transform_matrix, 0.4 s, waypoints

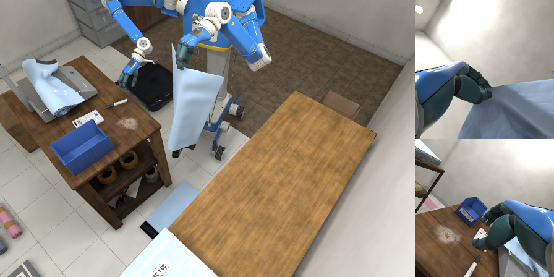R 589 -229 966, 42 -8 -91, 89 -16 42, 47, tips 15 16 124, 21 78 125, 4 78 125. L 709 178 1341, 52 -11 -85, -83 17 -53, 2, tips 15 -41 123, 21 -55 125, 4 -61 124. Base. Camera 1345 554 1967, -52 -22 -83, -41 91 1
right matrix: 0.176 0.892 0.416 0.589 0.984 -0.159 -0.076 -0.229 -0.002 0.423 -0.906 0.966; gripper: 0.047; thumb: 0.015 0.016 0.124; index: 0.021 0.078 0.125; middle: 0.004 0.078 0.125
left matrix: -0.204 -0.828 0.523 0.709 -0.979 0.174 -0.105 0.178 -0.004 -0.533 -0.846 1.341; gripper: 0.002; thumb: 0.015 -0.041 0.123; index: 0.021 -0.055 0.125; middle: 0.004 -0.061 0.124
base: 0.000 0.000 0.000

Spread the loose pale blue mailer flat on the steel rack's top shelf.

right thumb: 0.015 0.016 0.125
left matrix: -0.204 -0.828 0.522 0.709 -0.979 0.174 -0.105 0.178 -0.004 -0.533 -0.846 1.341; gripper: 0.000; thumb: 0.016 -0.042 0.123; index: 0.021 -0.053 0.124
